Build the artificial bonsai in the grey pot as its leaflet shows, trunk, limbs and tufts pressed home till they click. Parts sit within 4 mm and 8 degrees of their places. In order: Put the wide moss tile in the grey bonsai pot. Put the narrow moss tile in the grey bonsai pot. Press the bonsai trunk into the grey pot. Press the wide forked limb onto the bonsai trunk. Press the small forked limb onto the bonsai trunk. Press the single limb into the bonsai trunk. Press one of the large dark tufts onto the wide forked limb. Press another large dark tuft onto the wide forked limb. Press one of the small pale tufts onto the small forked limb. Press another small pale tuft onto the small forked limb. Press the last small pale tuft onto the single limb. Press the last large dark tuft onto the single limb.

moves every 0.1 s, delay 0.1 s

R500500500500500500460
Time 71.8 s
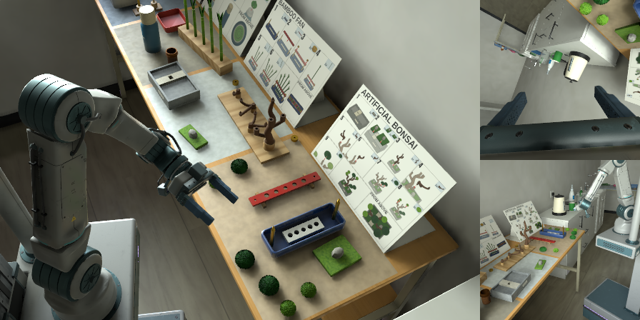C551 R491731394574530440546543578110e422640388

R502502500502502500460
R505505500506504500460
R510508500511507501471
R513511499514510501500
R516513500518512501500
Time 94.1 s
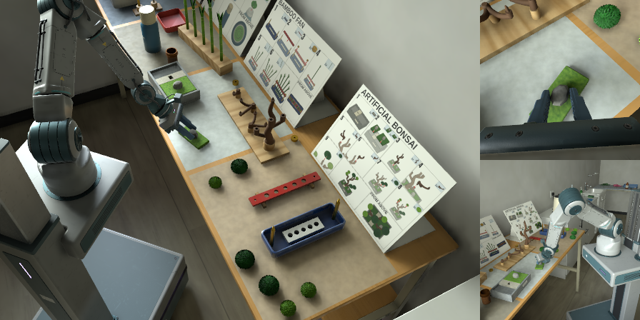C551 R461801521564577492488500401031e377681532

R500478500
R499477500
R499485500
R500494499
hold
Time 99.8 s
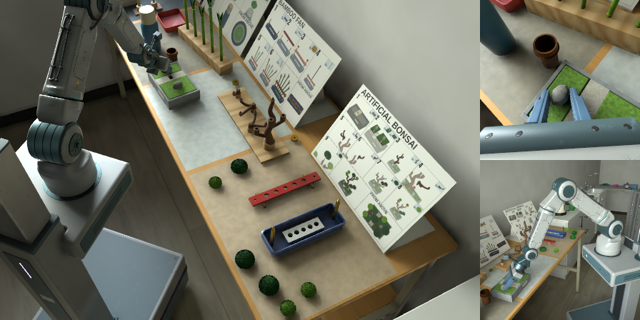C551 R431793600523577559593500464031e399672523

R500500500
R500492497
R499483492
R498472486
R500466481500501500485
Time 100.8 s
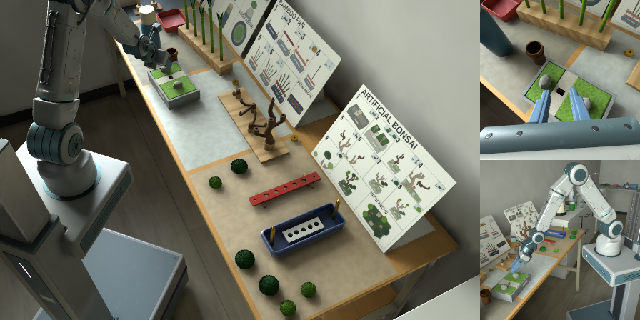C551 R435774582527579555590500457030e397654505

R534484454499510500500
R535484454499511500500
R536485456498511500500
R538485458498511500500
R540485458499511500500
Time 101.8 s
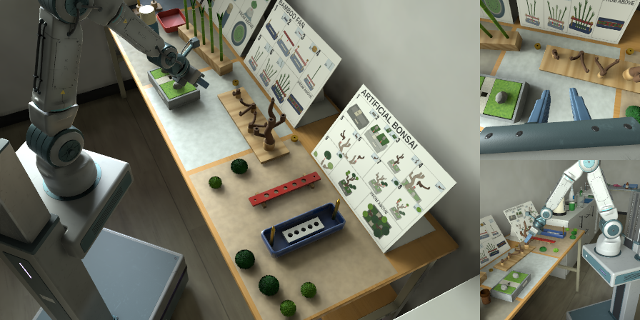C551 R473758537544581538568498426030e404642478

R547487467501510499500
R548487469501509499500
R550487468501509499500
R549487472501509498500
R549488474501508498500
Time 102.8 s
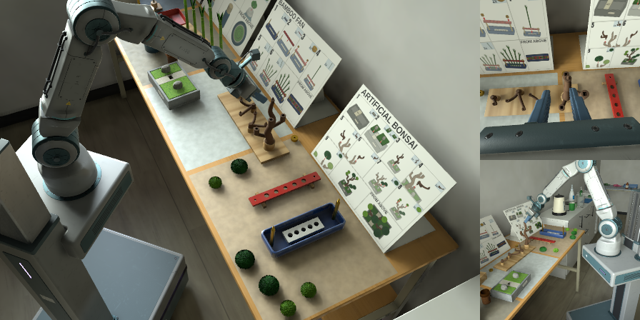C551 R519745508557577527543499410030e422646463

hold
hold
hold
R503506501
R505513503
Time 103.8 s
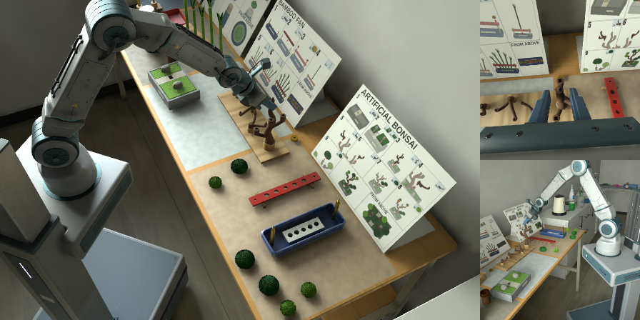C551 R526753507558577527542500409030e430651465

R504509502
R502505501
hold
hold
R500500500500500500470
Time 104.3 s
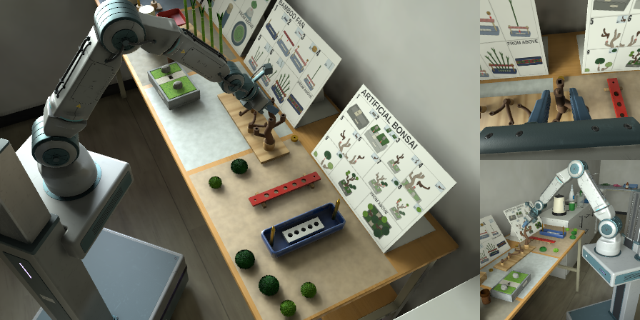C551 R528757508558576527542500409030e433653466

hold
hold
hold
R500499500
R500493500
R500486500
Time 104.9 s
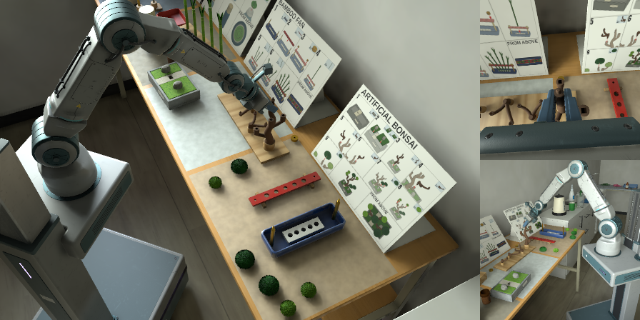C551 R528757508558576527542500409013e433653466

R499478500
R499474500
R500474500
R500478500
R500486500
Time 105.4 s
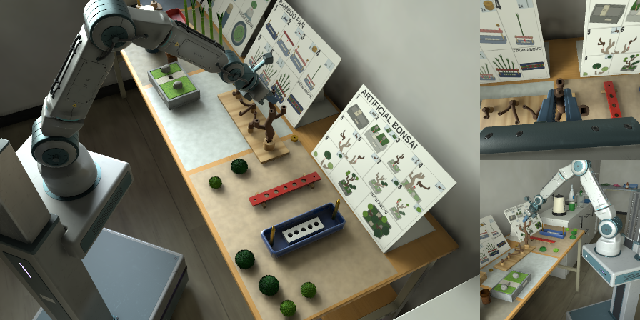C551 R528747508558577527542500409013e428649464

hold
hold
hold
R491499507500495500500
R482497515500489500500
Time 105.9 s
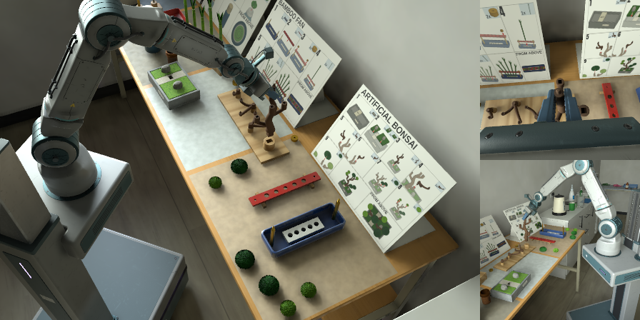C551 R528744508558576527542500409013e427648463

R473495521500484500500
R467495525500480501500
R460494530500475501500
R455493534500472500500
R453492536500471500500
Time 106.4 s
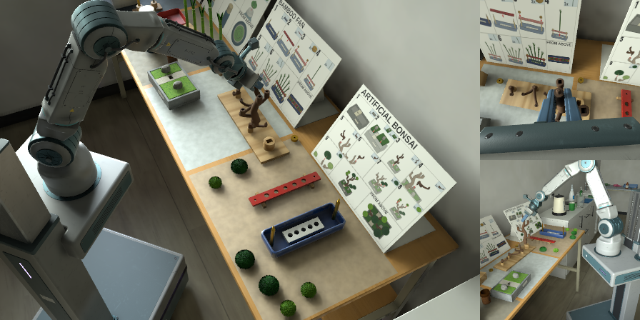C551 R513741520547577543567500426013e426647452

R452491537501471500500
R451491536501471501500
R451492534501471501500
R451492534500470500500
R451492534500470500500
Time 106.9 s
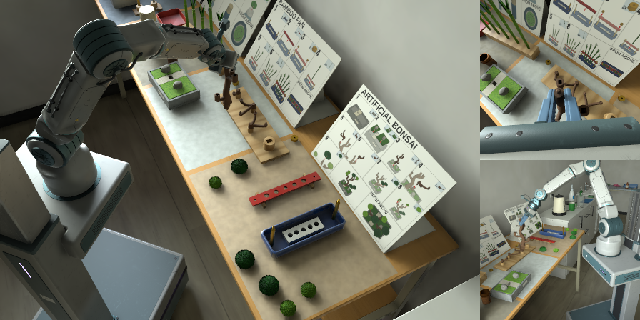C551 R489737538521577561595500468013e431650441

R450492534500471501500e524518499
R450493533501471501500e526520505
R453494532501472500500e525519511
R455495530500473500500
R460498526500477500500
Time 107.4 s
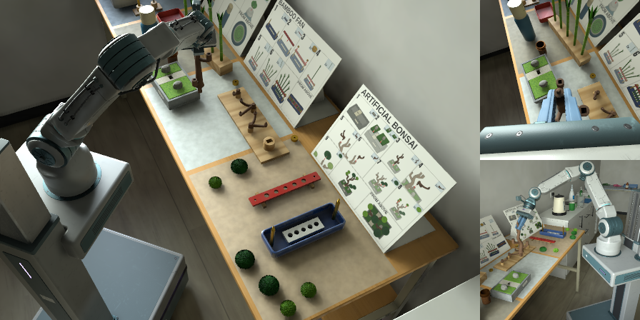C551 R464733556488576563598500520013e442659441

R468501520500481501500
R480508512500488500500
R490514506500494500500
R497511502
hold
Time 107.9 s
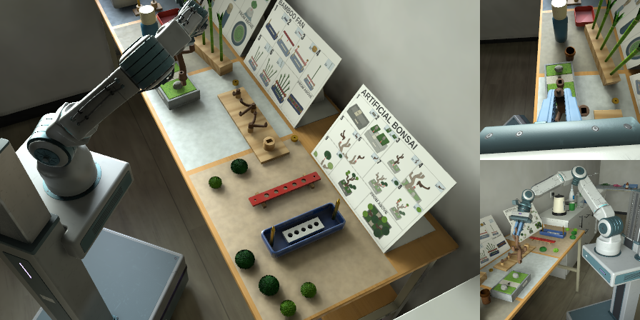C551 R450735565470577557588500547013e449665450

R500500499
hold
R499500501
R495502508
R490504517501500500500
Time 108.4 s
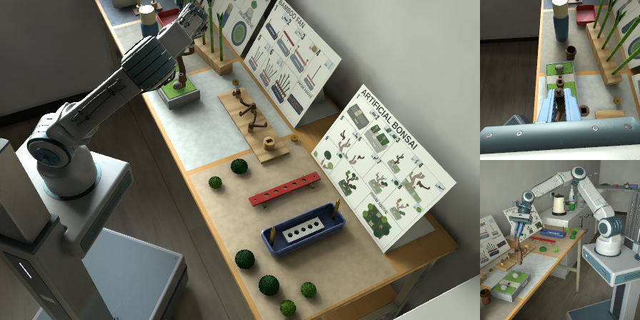C551 R450736565470576557588500547013e450666450

R485507526501499500500
R482509531
R479509535
R478509535501500500500
R481508532
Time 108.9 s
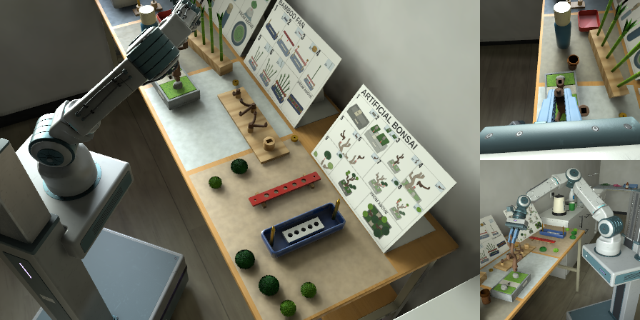C551 R443740578469576557588500548013e450668463

R484508526
R489508518
R493507511
R498504505
hold
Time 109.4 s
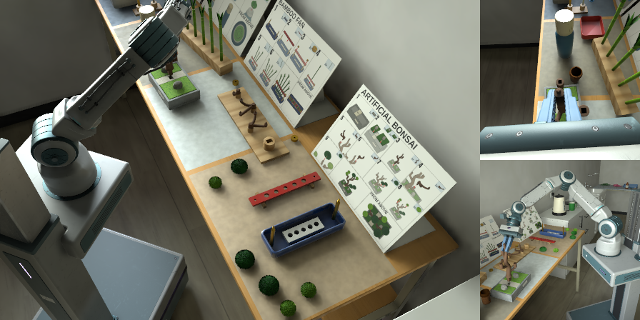C551 R435745591469575558588500548013e449670475

hold
R500500499
R500500499500499500500
R500502500
R500504500
R500506500
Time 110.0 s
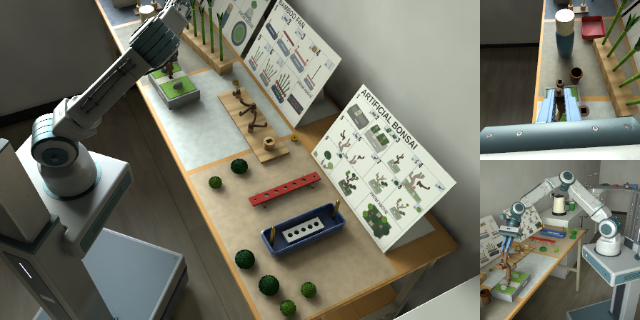C551 R435745591468575558587499549013e450671475

R500506500
R500506500
R500506500
R500505500
R500505500
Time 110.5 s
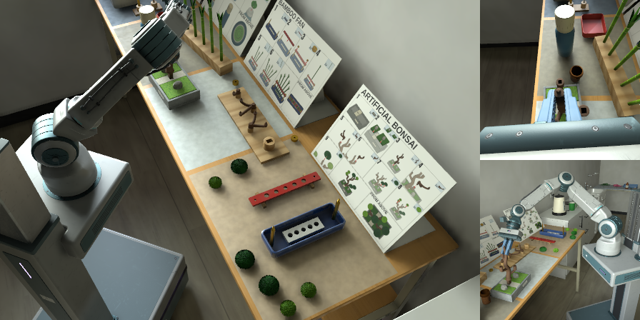C551 R435749591468575558587500549013e450672476

R500505500
R500506500
R500505500
R500505500
R500506500
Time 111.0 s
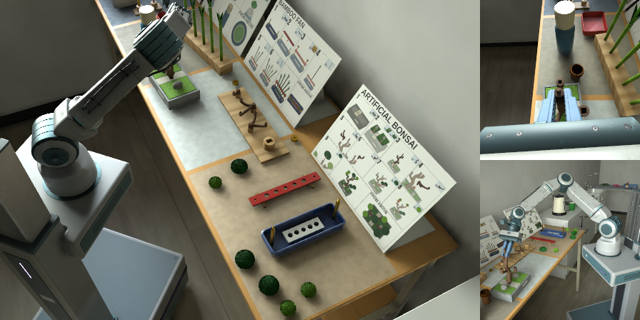C551 R435751591468575558587500549013e451673477

R500506500
R500505500
R500505500
R500506499
R500506499
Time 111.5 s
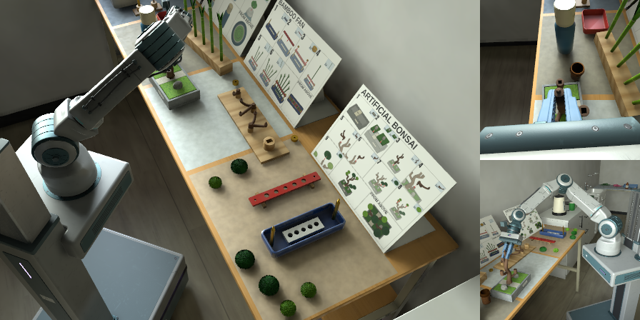C551 R435754591468575558587500549013e452675477

R500505500
R500505500
R500507500
R500509500
R500512500
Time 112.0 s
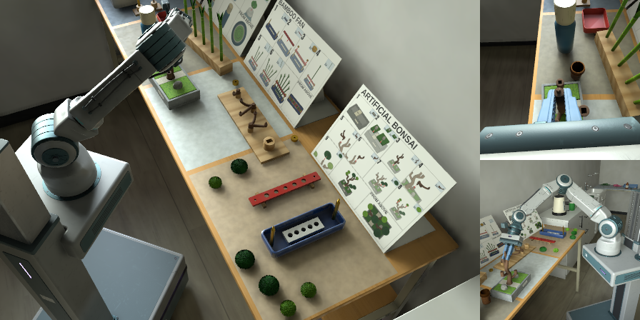C551 R435756591468575558587499549013e453675478

R500514501
R501500501500500500500
R501500500499500500500
hold
hold
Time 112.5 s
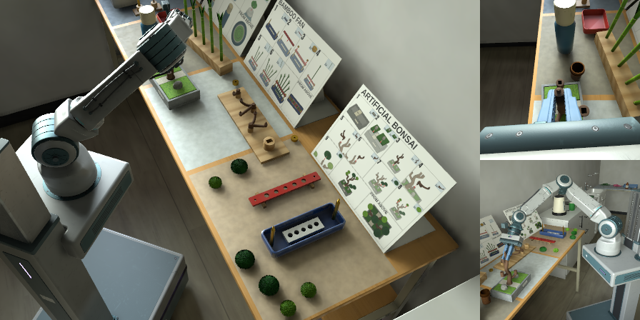C551 R435756591468575558587499549013e453676477

hold
hold
R500499500
R500497500
hold
hold
R500499500
hold
hold
hold
R500500500
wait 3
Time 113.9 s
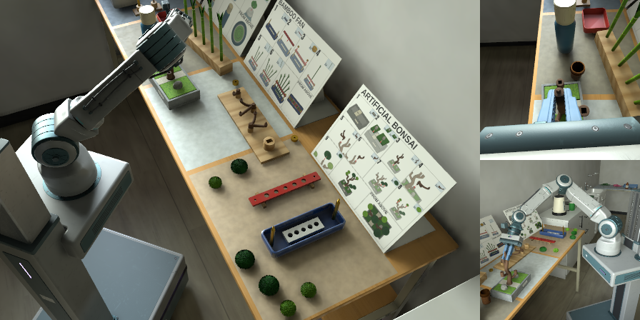C551 R435756591468575558587499549013e453675478

R500500500500500500514
hold
hold
hold
R500497499
R503487496
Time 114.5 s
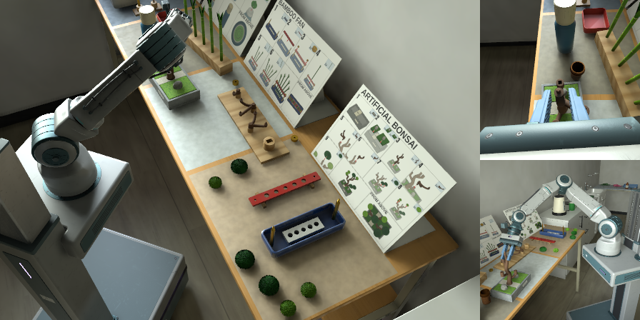C551 R435756591468575558587499549027e453675478

R508479492500501500500
R518482486500508500500
R528493483500516500504
R536504482500522500500
R540512482500526500500
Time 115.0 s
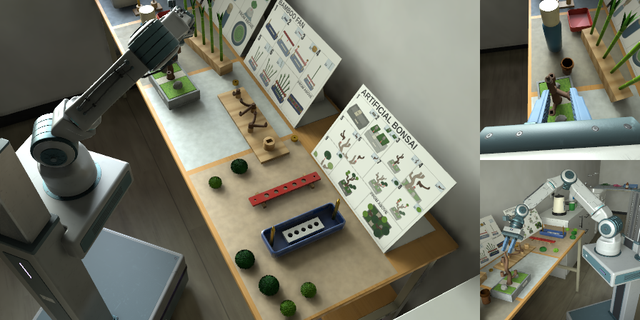C551 R444750585478575562594499535031e450669471

R543518482501528500500
R543520482501529500500
R543521482500529500500
R543521482500529499500
R543521481500529499500
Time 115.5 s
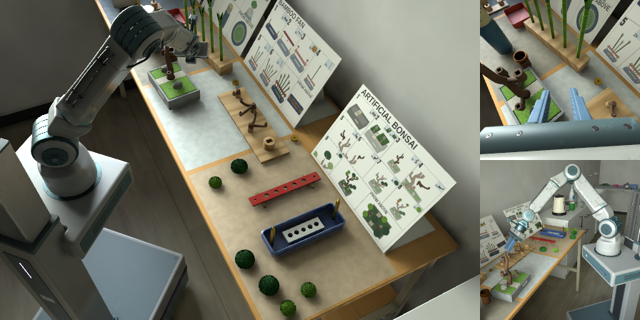C551 R466760575510575566599500485031e441660471

R543521480500529499500
R542521479500529500500
R542521479500529500500
R543520479500529499500
R542521479500529499500
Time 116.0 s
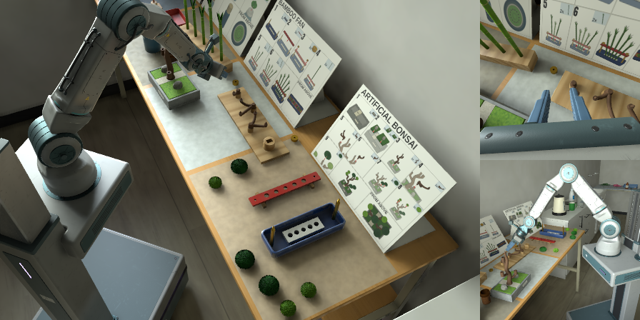C551 R488771564541574553579501438031e431659486

R539521479500529499500
R537520480500527500500
R532517483500523500500
R526515486500519499500
R519511490500515499500
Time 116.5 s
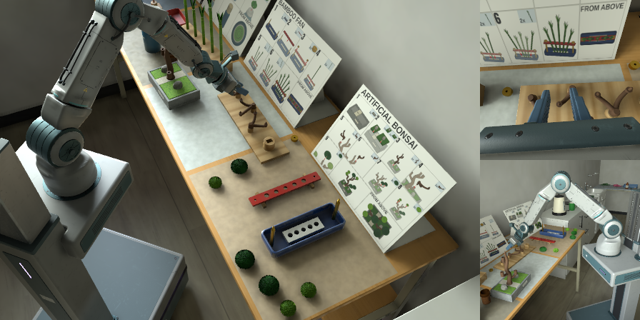C551 R507781553561574529543501409031e425667506

R513508493499511500500
hold
R501502499
hold
hold
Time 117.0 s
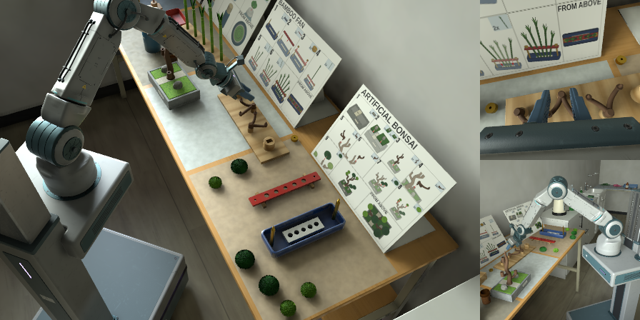C551 R511783550564574520531500405031e420673515

R502507501501500500500
R505514502
R508520501
R508522502
R508519502
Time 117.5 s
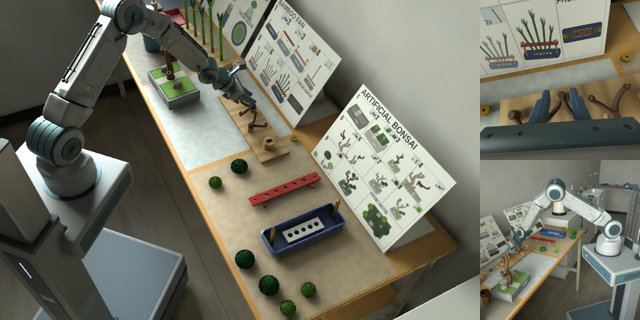C551 R514790551564574521531501405031e424677515

R507517503
R506513503
R504510501
R502505500
hold
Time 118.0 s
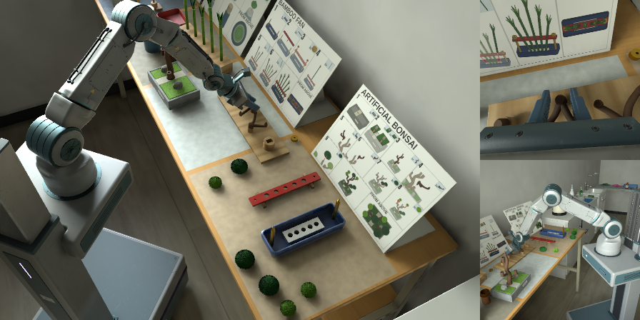C551 R517797552564574521530501405031e429684517

hold
R500500500500500500469
hold
hold
hold
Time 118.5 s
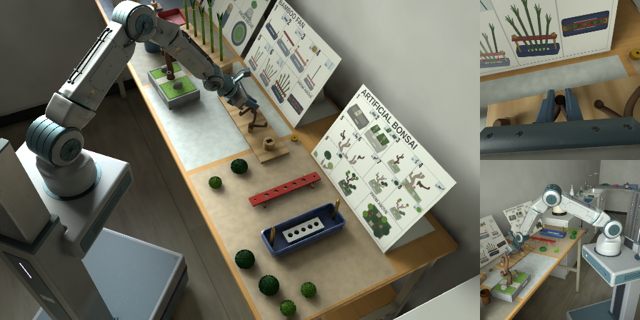C551 R517797552564574521530501405015e430684517

R500500500500500501500
R500500500499500502500
R501499500498500504500
R500495501
R500490500
R500485500
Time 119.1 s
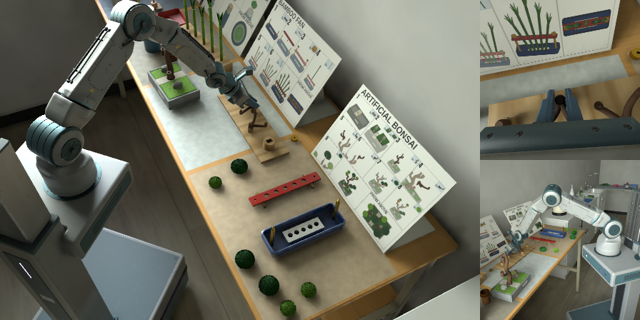C551 R517796552561577520531500405015e428684518

R500481500
R500481500
R500483499
R500490500
R500496500
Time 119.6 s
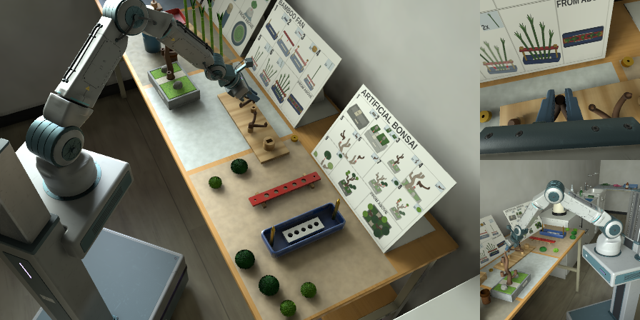C551 R517787552561577520531500405015e424679517

hold
hold
hold
R491491504500495500500
R482482507500489500500
R472472510500483500500
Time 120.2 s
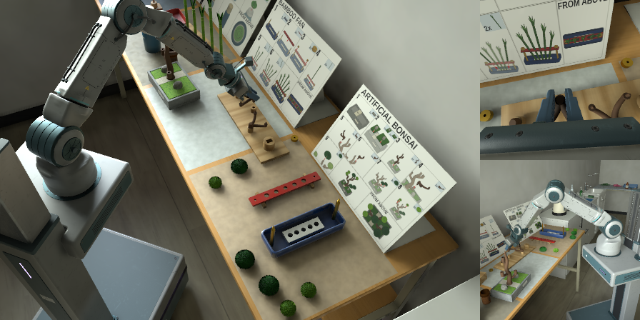C551 R516786553561577521533500406015e424677516

R466469513500479500500
R459468516500475500500
R454470518500472500500
R452477519500471501500
R451483519500471501500
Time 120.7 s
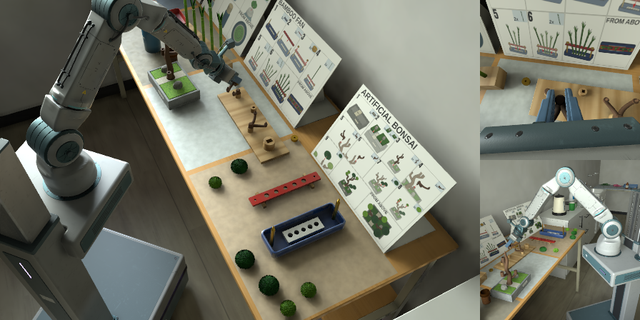C551 R497771560549576543566500425015e426660495

R450489518500470501500
R449493518501470501500
R449497517501470501500
R449499517500470501500
R449500517500470501500
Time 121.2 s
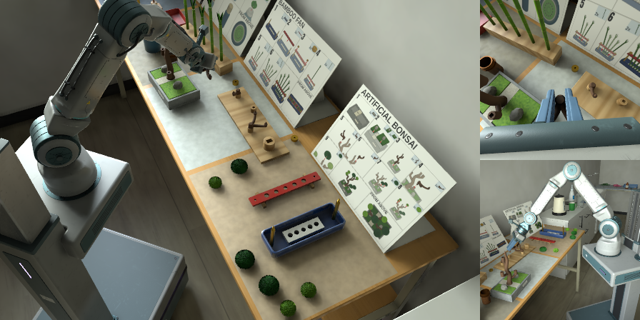C551 R472765570521576561595500468015e435657477

R449501516501470501500
R450502515501471501500
R452502514500472501500e520521500
R458504512500476501500e516520506
R465507509500480501500
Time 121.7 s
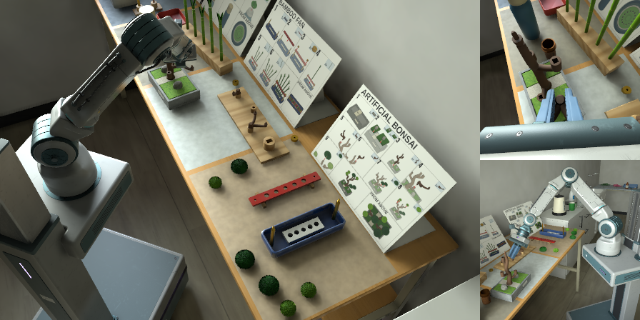C551 R446764578488576564598500519015e447666472

R478513505500487501500
R489516503500494500500
R497512501500498500500
R499505500
hold
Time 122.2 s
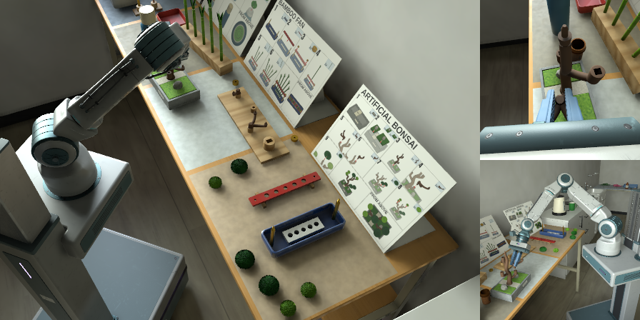C551 R436770581474576560592501539015e452674475

hold
R500501500
R500503499500501500500
R499505499
R499505499
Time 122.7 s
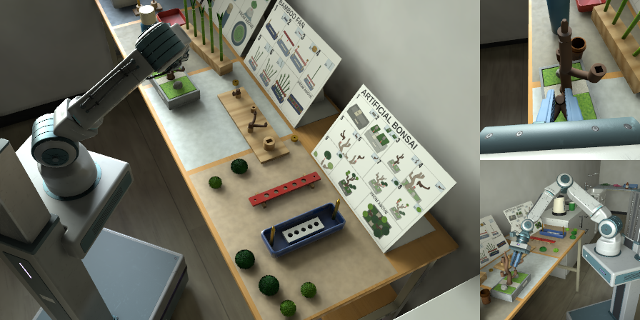C551 R436771581475576560592501538015e452674475

R500506499
R500506500
R500506500
R500505500
R500506500
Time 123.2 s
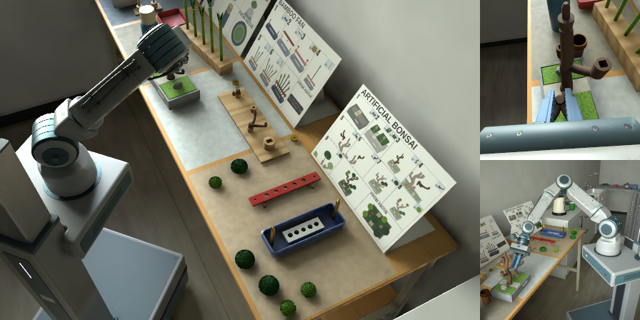C551 R436774581475576560592501538015e453676476

R500506500
R500506500
R500505500
R500505500
R500506500
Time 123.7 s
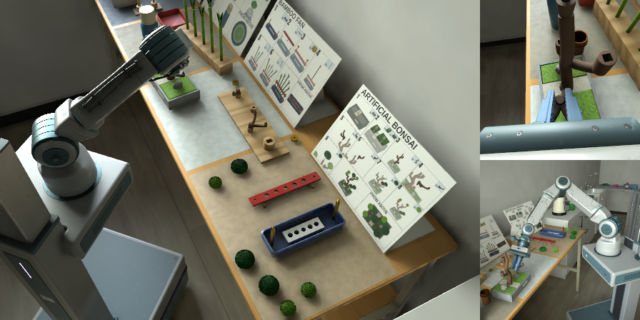C551 R436777581475575560592501538015e454678477

R500508500
R500510500
R500513500
R500501501500500500500
R500500501499500500500
